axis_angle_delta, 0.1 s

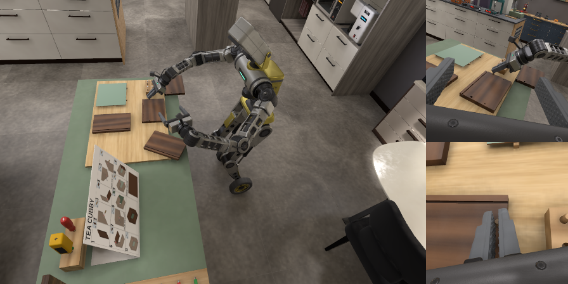R 639 -186 922, 71 7 -71, 9 -100 0, 6. L 573 198 1137, 25 -97 -7, -97 -25 0, 100. Base. Camera 736 1092 2019, -27 -58 -77, -95 30 11

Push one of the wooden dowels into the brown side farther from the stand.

right position: 0.1 0.0 -0.9; rotation: 0.21 0.97 -0.12 0.1; gripper: 0.0
left position: 0.1 0.0 0.0
base: 0.0 0.0 0.0
